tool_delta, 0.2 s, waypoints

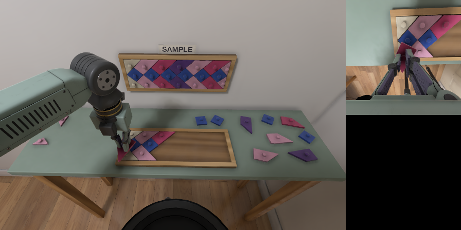R -154 432 280, -1 100 0, 100 1 -5, 10. Base. Camera 511, 0 74 67, 100 0 0

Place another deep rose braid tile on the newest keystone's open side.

R500530500499500463490
